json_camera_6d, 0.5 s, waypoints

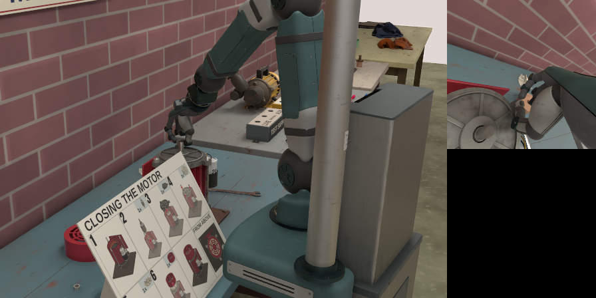R -117 -10 1577, -5 94 32, -55 -30 78, 6, tips 14 32 106, 22 62 108, 6 44 69. Base. Camera 720, 2 -94 -34
{"arm": {"position": [-0.117, -0.010, 1.577], "rotation": [-0.835, 0.138, -0.533, -0.548, -0.298, 0.782], "gripper": 0.006, "thumb": [0.014, 0.032, 0.106], "index": [0.022, 0.062, 0.108], "middle": [0.006, 0.044, 0.069]}, "base": [0.000, 0.000, 0.000]}

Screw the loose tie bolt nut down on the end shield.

{"arm": {"position": [-0.117, -0.010, 1.577], "rotation": [-0.835, 0.137, -0.533, -0.548, -0.298, 0.782], "gripper": 0.000, "thumb": [0.013, 0.042, 0.105], "index": [0.024, 0.050, 0.106], "middle": [0.006, 0.044, 0.068]}, "base": [0.000, 0.000, 0.000]}
